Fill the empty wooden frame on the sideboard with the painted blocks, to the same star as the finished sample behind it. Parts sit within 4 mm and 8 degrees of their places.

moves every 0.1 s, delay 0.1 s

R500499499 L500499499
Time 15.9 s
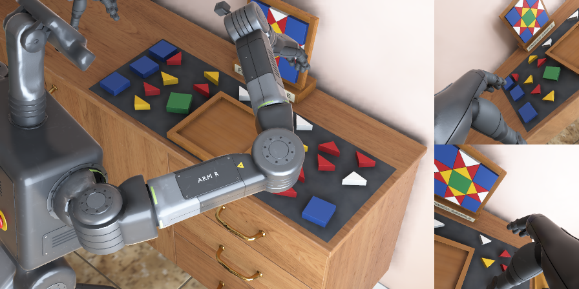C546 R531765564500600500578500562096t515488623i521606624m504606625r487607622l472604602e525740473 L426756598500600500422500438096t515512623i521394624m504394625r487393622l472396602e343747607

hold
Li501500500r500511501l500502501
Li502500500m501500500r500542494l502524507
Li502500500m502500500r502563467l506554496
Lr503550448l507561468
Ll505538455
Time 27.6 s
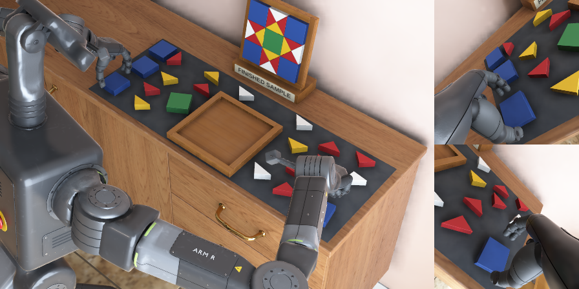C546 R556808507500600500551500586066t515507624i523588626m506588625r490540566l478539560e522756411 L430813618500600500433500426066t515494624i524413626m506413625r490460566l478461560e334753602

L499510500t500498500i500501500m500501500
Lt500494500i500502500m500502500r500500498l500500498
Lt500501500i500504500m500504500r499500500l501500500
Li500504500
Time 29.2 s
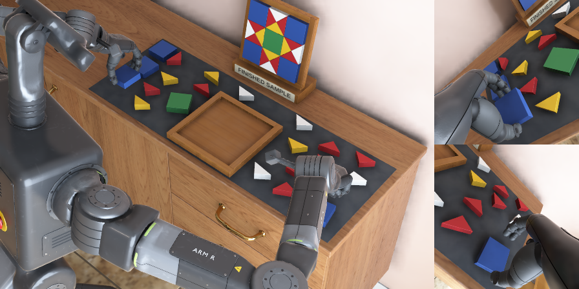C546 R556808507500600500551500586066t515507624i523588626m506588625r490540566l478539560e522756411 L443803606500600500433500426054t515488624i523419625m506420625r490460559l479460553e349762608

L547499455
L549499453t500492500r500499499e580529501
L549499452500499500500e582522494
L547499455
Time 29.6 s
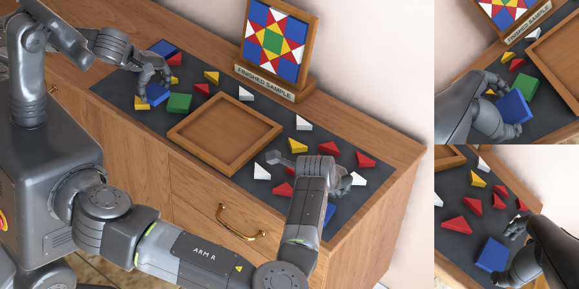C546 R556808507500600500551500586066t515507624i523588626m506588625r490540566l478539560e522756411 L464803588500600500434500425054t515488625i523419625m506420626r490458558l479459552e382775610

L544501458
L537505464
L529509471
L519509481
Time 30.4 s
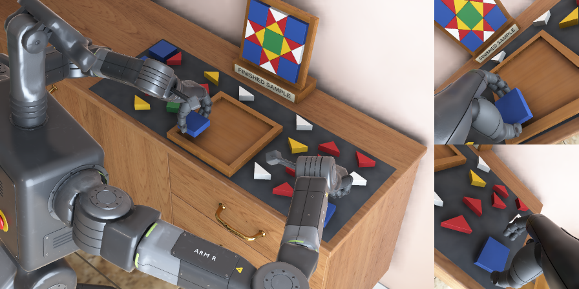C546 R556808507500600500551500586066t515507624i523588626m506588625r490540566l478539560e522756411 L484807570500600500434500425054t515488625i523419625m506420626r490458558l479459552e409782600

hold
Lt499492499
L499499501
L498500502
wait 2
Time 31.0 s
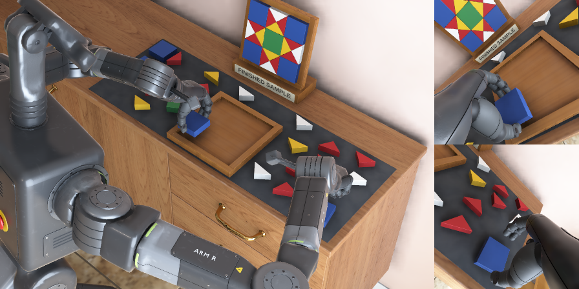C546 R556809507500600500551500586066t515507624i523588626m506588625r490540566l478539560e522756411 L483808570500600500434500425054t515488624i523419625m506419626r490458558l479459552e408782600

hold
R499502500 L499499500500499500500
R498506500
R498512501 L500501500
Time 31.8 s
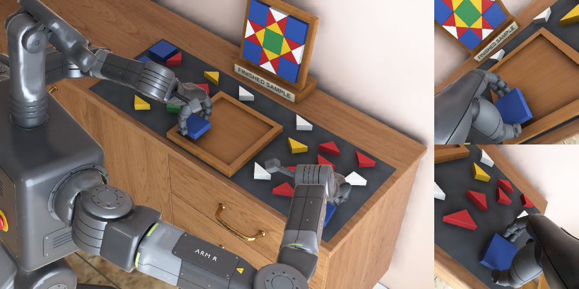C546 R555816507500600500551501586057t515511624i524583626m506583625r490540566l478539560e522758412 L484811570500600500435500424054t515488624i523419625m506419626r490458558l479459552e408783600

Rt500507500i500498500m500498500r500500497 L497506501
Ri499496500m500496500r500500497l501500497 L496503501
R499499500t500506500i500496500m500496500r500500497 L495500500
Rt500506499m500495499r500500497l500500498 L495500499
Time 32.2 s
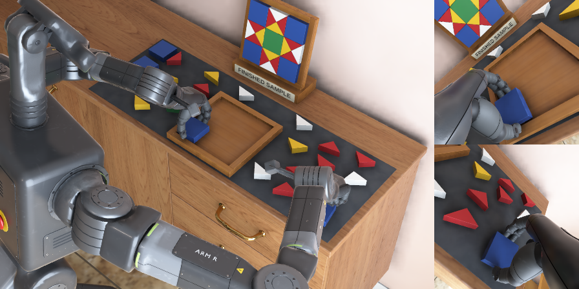C546 R555816508500600500551500586054t515514625i523583626m506583625r490540563l479539557e522758412 L483813570500600500435500424054t515488624i523419625m506419626r490458558l479459552e407784600

R499497500t500507499r500500497l500500498 Lt500494500i500503500m500503499
R499492500r500500497l500500498 L498500500t500498500i500501500m500501500
R499486500l500501498 Lt500501500i500499500m500499500
R497479502e501491500 Lt500501500m500499500
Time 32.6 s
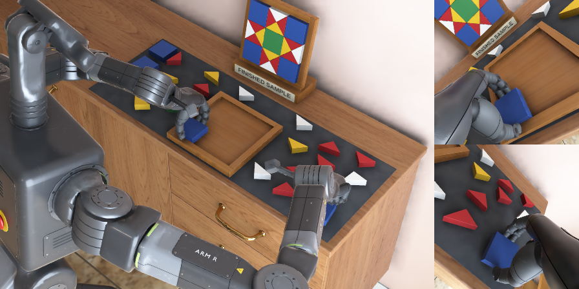C546 R556814507500600500551500586054t515514624i524583626m506582625r490540559l479540554e522758411 L482813570500600500435500424055t515489624i524419626m506418626r490458558l479459552e406784600

R495474507r500501498l500501498 Lt500502500i500498500m500498500
R492475516500501500500 Lt500503500i500497500m500498500
R487481526500502500500 Lt500504500i500497500m500497500
R481488538500503500500r499502499 L499497500t500504500
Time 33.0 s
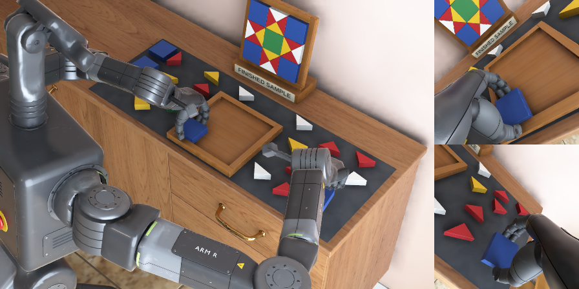C546 R552805513500600500553500585054t515514624i524583626m506582625r491541558l478541552e524755416 L482813570500600500435500424060t515491624i524416626m506416626r490458558l479459552e406784600

R476494548500504500500 L499493500
R472498557500504500500e514504552 L499485501t500501500m500499500r500500502l500500502
R470498561500504499500e512503559 L497479504t500501500i500498500m500498500r500502503l500500503
R468498563500505499500e508504564 L493477512r500501506l500501503
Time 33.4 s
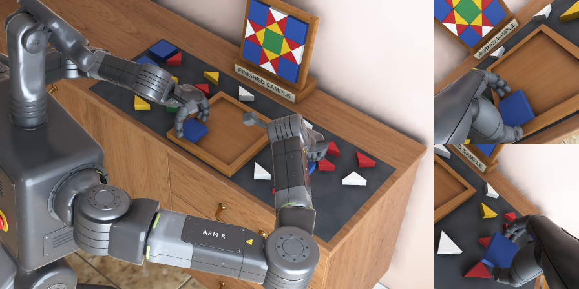C546 R541803536500600500557500582054t515514624i524583626m506582625r490543557l478541552e529757436 L482808571500600500435500424064t515494624i524414626m506414626r490459559l478459554e407782601

R469499562500505500500e502505566 L488480521i500498500l500500503
R470499560500505500500e496503564 L482487533500501500500r500500504l500500502
R471500557501504499500e492502561 L477493544500502500500l500500502
R476504547501503499500 L472498554500502500500r500500502
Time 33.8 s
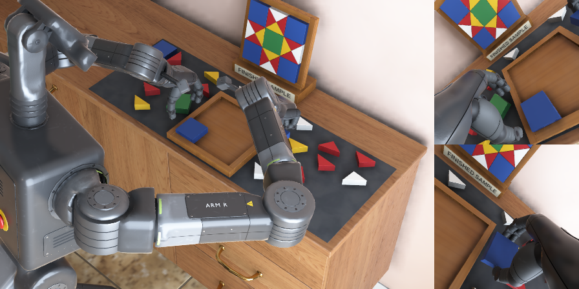C546 R528804561500600500563500578054t515514624i524583626m506582625r490543557l478541552e527758463 L475803584500600500434500425066t515494624i524413626m507413626r490460565l478459557e395777607

R481507536500503499500 L469499560500502500500
R487508525 L467499563500502500500l500501501e435481510
R492506515501501500500 L467499563e439478505
R497503506 L469499561500502499500
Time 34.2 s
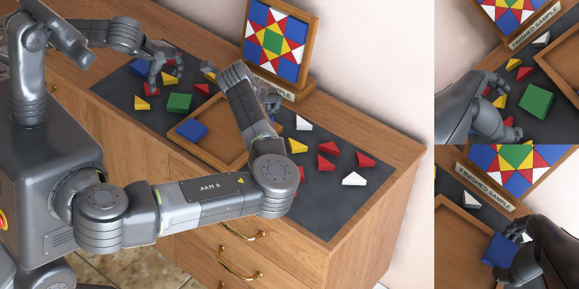C546 R522807573500600500565500576054t515514624i524583626m506582625r490543557l478541552e523760476 L461803610500600500432499427066t515494624i524413626m506413626r490460566l478460559e368770611

L471501557l501500501
L475506549501501500500
L480510538501501500500l501501501
L486511526
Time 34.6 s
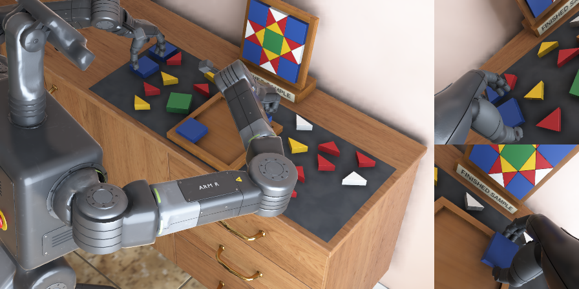C546 R522807573500600500565500576054t515514624i524583626m506582625r490543557l478541552e523760476 L450806630500600500430500429066t515494624i524413626m506413626r490460566l479461560e354764609

L491508516
L496505507
hold
hold
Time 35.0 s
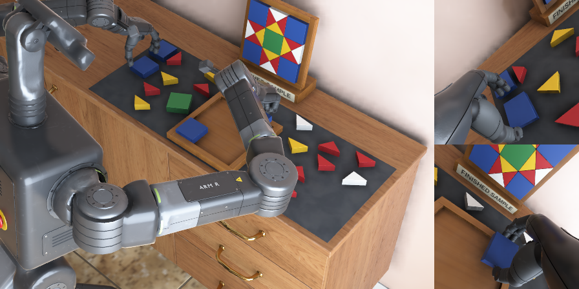C546 R522807573500600500565500576054t515514624i524583626m506582625r490543557l478541552e523760476 L447809635500600500430500429066t515494624i524413626m506413626r490460566l479461560e351764608

hold
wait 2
L501498497
hold
hold
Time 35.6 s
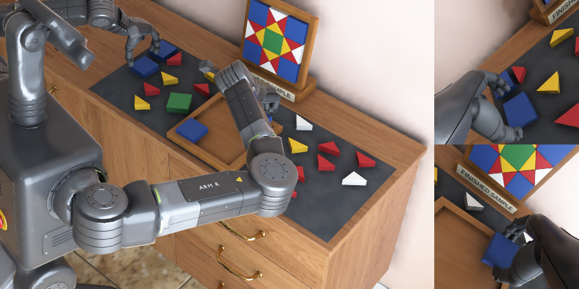C546 R522807573500600500565500576054t515514624i524583626m506582625r490543557l478541552e523760476 L448809635500600500430500429066t515494624i524413626m506413626r490460566l479461560e352764608

hold
R500499498 L500502499500501500500
R500499497 L500506499
R500501497 L500512499
R501504497 L500515499t500498500i500502500m500503500
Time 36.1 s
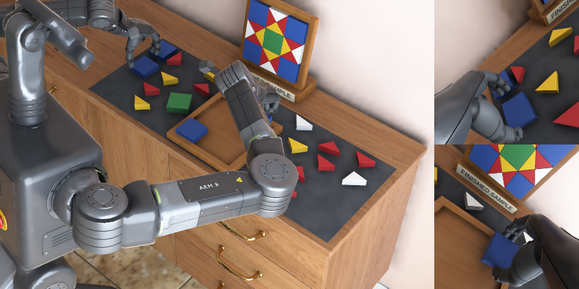C546 R522808573500600500565500576054t515514624i524583626m506582625r490543557l478541552e523760476 L448811635500600500429500429066t515494624i524413626m506413626r490460566l479461560e352765608

R501508498 L500513499t500492500i500508500m500508500
R500510498 L500509499t501498500i500501500m500501500
R500509498 Lt501494500i500502500m500503499r500500498l500499498
R501507499 Lt500497500i500504500m500505500r499500500l500499500
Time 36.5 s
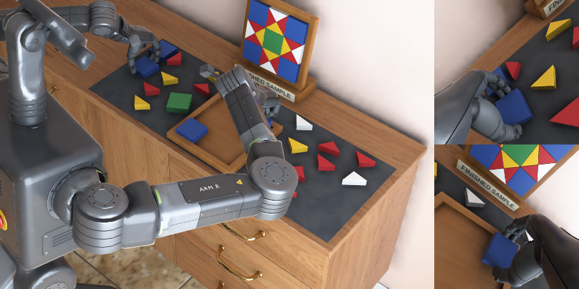C546 R522811572500600500565500576054t515514624i524583626m506582625r490543557l478541552e523763475 L448816635500600500429500429058t515490625i524416626m506417626r490460566l479461560e352766608

R503503499 Lt500496500i500504500m500505500r500500501
R504500499 Lt500501500i500505500m500499500r500500501l500500501
R503499499 Lt500496500i500501500m500501500
R502500499t501505500m500497500 L500497499t500491499i500502499m500503499r500500497l500500498
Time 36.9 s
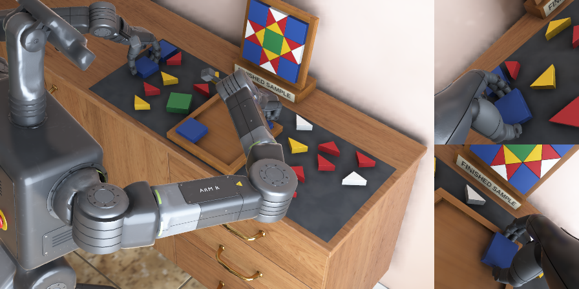C546 R523813573500600500565500576054t515514624i524583626m506582625r490543557l478541552e522763475 L448816635500600500429500429056t515490625i524420626m507419626r490460566l479461560e352766608

Rt500502500i500499500m500499500 L500492499m500504499
Rt500499500i500501500m500501500 L500486499i499504499m500505499r500500497l501500497
Ri500502500m500502500 L500479498i499504500r500500497
Rt500499500i500503500m500503500 L500475498r500500497l501500498
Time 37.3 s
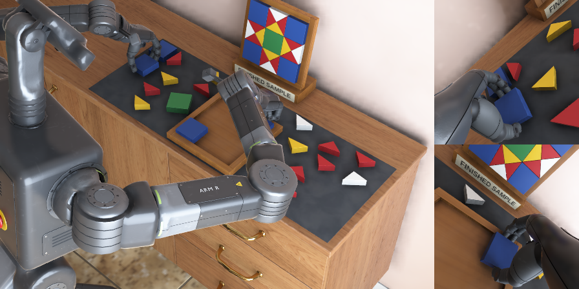C546 R524813573500600500565500576056t515512624i524583626m506583625r490543557l478541552e522763475 L448813635500600500429500429054t515488624i524419625m507419625r490460563l479460557e352765608

Rt500498500i500503500m500503500 L502474497r500500497l500500498
Ri500503500m500503500 L505478495
R500496499i500501500 L512487488t501492500r500499498l500500498e514500504
R500492499 L520494481500499500500
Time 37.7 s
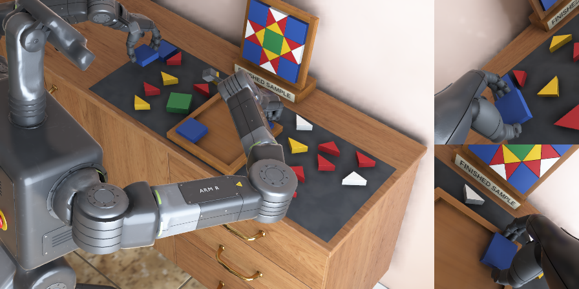C546 R524813573500600500565500576061t515510624i524586626m506586625r490543557l478541552e522763475 L450803633500600500429500429054t515488624i523419625m507419625r490460560l479460555e354764609

R501485499500499500500t500498500i500499500m500499500r500500502l500500502 L530497473
R503480499500497500500t500503500i500498500m500497500r500498509l501498507 L538498466500499500500r499499498l500499499
R509479501500491500500t500505500i500496500m500495500 L544499460500498500500
R517482502500484500500i500496500m500495500 L548498457500498500500
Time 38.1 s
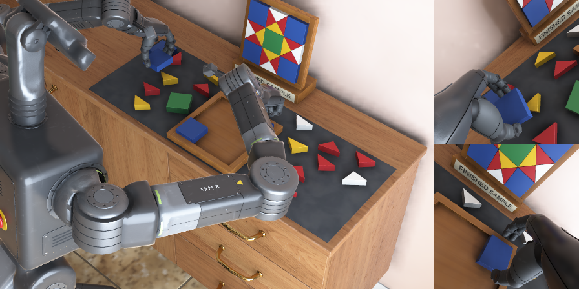C546 R525807573500600500563500578059t515511624i524585626m506584625r490541563l479539557e523760474 L463803622500600500430500428054t515488625i523419625m507419625r490459558l479460553e371770611

R525488503500476500500t500504500i500496500m500495500e503491495 L549498456500498500500e561511494
R530494505500471500500i500495500m500496500 L549499456501498500500e562507490
R532498505500469500500i500499500m500499500 L546499459501498500500
R531500505501469500500t499500500i500499500m500499500 L541500463
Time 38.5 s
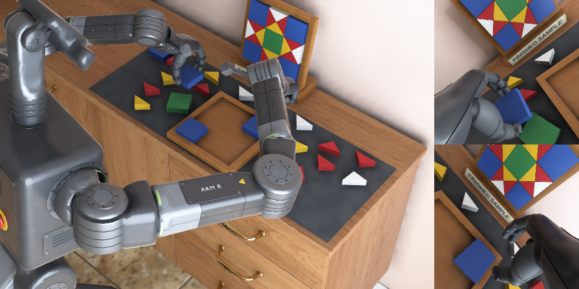C546 R536803575500600499532501595049t516515624i524579626m506579625r490541566l479539559e524758474 L484803605500600500433500426054t516488625i523419625m507419625r490458557l478459553e396774608

R529503505501471500500t500502500i500498500m500499500 L535503468500499500500
R527508505501474499500t500501500i500498500 L529508472
R519510504501480499500 L520509480500499499500
R512510502500486499500 L513507487
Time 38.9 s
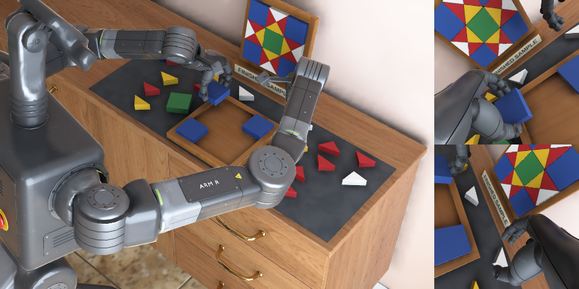C546 R548806578500600500493500600046t515516624i524578626m506578625r490541566l479539559e518759485 L499805593500600500434500425054t516488625i523419625m507419625r490458557l478459553e411777601

R506506500500492499500 L506503493
hold
L500499499
Lt499492499i500504500r500499500l500499499
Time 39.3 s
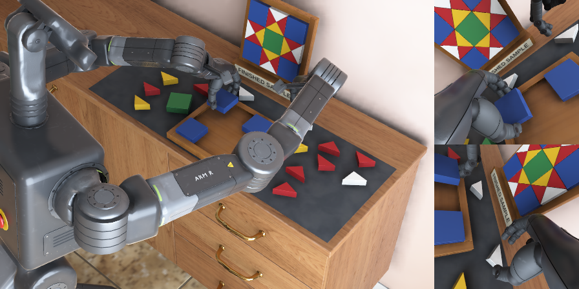C546 R550808579500600500483500599046t515516624i524578626m506578625r490541566l479539559e516759490 L502807590500600500434500425054t516488625i523419625m507419625r490458557l478459553e413777600

hold
hold
hold
R498498498 L499499500
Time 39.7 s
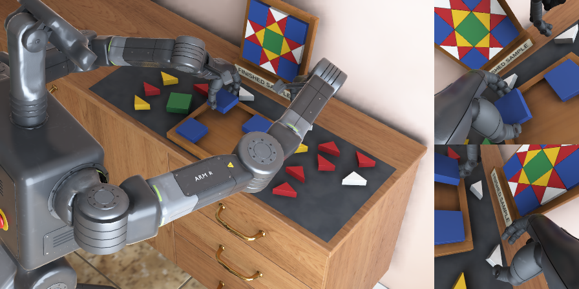C546 R550809579500600500483500599046t515516624i524578626m506578625r490541566l479539559e516759490 L502807591500600500434500425054t515488624i524419625m507419625r490458557l478458552e413777600

hold
L499499500
hold
hold
R498502499
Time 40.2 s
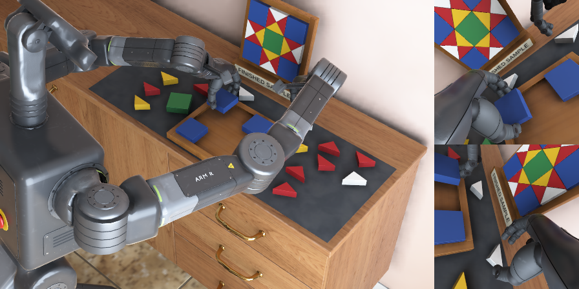C546 R550808578500600500483500599046t515516624i524578626m506578625r490541566l479539559e516759489 L502807591500600500434500425054t514488624i524419625m507419625r490458557l478458552e413777600

R498507499 L499499499500499500500t501492500i500503500
R498512499500501500500 L499502499
R498514499t500502500i500496500m500497500 L499505499
R498512499t500508500i500491500m500492500 L499508499e499501500
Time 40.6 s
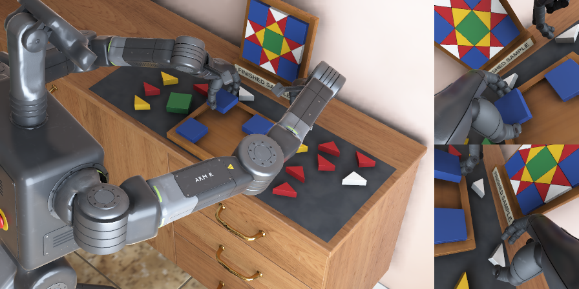C546 R550812579500600500484500599046t515516624i524578626m506578625r490541566l479539559e515762490 L502808591500600500435500424054t515488625i524419625m507419625r490458557l478458552e413778600

R499509499t500512500i500487500m500488500 L499510500
R499504499t500511500i500491500m500488500 L499510500
Rt500504500i500493500m500495500 L499507500
Rt500502499i499498499m500500499 L500503502
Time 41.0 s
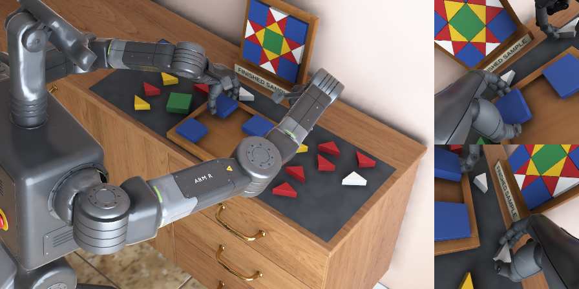C546 R550816579500600500484500599026t515525625i524566626m506566626r490541566l479539559e514763490 L501813591500600500435500424054t515488625i524419625m507419625r490458557l478458552e412779600

R499499498t500507498i499497499m500499499r500500498l500501498 L500500504
Rm500498499r500500497l501500497 L499499504
Rt500508498i499496499m500496499l501500497 L499500502t501494500i500503500m499503500
Rm500495498r500500497l501500497 Lt500498500i500501500m500501500
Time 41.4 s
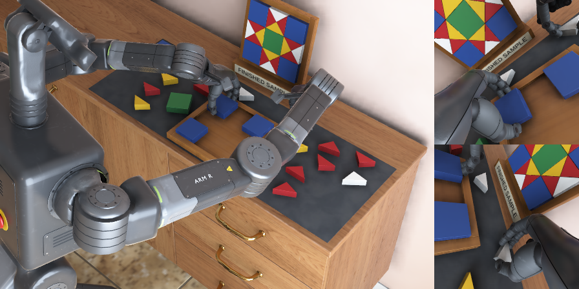C546 R550816579500600500484500599024t515527624i524565626m506568625r490541564l479539557e515763490 L502813592500600500435500424054t515488625i524419625m507419625r490458557l478458552e411779600

R499497499r500500497 Lt500501500i500499500m500499500
R499492499t501506499l500500498 Lt500501500i500498500m500498500
R498485499r500501497l500501498 Lt500501500i500497500m500497500
R499479499 Lt500502500i500496500m500497500
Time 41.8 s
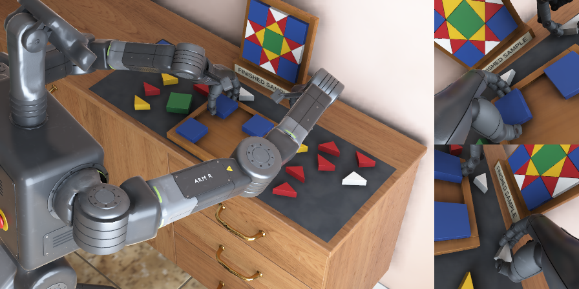C546 R550814579500600500484500599024t515527624i524564625m506567625r490541560l479539554e515762490 L502813592500600500435500424057t515490625i524419625m507419625r490458557l478458552e411779600

R499476499 Lt500502500i500496500m500496500
R499476499r500501498l500501499 L499497500m500496500
R498479499 L499493500i500497500
R495488499 L499485500i500499500r500501501l500501501
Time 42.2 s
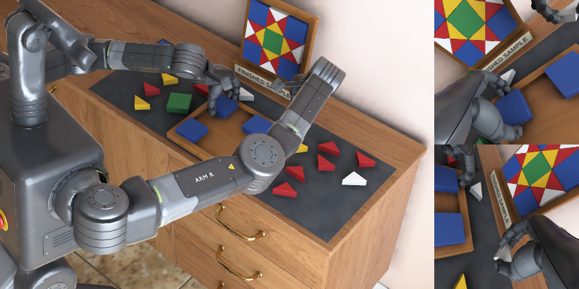C546 R550805579500600500484500599024t515527624i524564625m506567625r490542558l479541553e517758489 L501813592500600500435500424062t515492625i524415625m507415625r490458557l478458552e411779600

R489494501500499500500 L498478502t500502500i500498500m500498501r500500503l501502503
R477498503500497500500e504501494 L493477509r500500504l500501502
R463499507500496500500 L487480518m500499500r500500504l501502503
R452499510500495500500 L479486531r500500503l501502503
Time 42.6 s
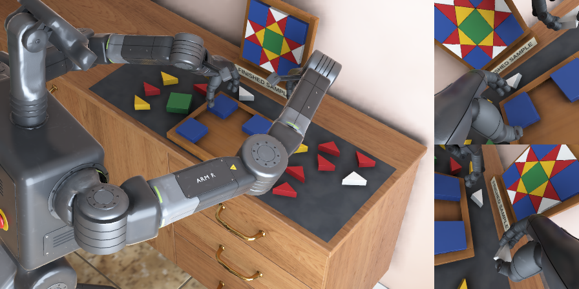C546 R543803580500600500481500598024t515527624i524564625m506567625r490542557l478541552e519758486 L500805595500600500435500424066t515493625i524413626m507412626r490458561l478460554e409775603

R446500511500494500500 L472493541e466492517
R445505511500494501500 L465498550r500500502e457492518
R451509510500495501500 L462499555l500500501e453492515
R464509507500496500500 L461499558l500500501e453492511
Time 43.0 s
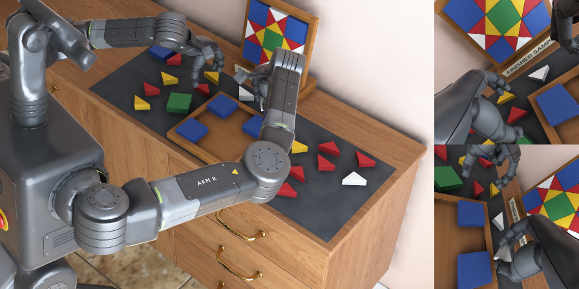C546 R521805584500600500474500597024t515527624i524564625m506567625r490542557l478541552e518762485 L487803613500600500435500424066t515494625i524412625m507413625r490458564l479462557e392772610

R477505504 L461498558500501500500r500501501e456491508
R490503500 L462500556l500499501e461491506
R497501499501499501500 L464501554r500501501
Rt499507499 L469506546r500501501l500499501
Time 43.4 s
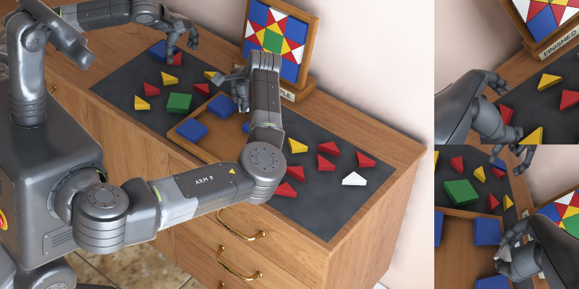C546 R513808586501600500471501596024t515527624i524564625m506567625r490542557l478541552e518763486 L470803637500600499434500425066t515494625i524412625m507413625r490459565l478462558e374768612

L475510536
L483511524
L489508514
L496504505
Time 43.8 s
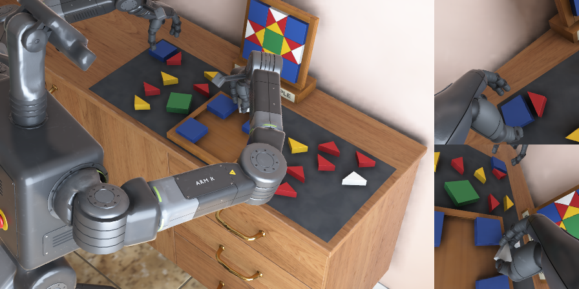C546 R513808586500600500470500596024t514527625i524563625m506567625r490542557l478541552e518763486 L460808651500600499434500425066t515494625i524412625m507413625r490460566l478461559e368768611

hold
L500499498
hold
R499499499500501500500
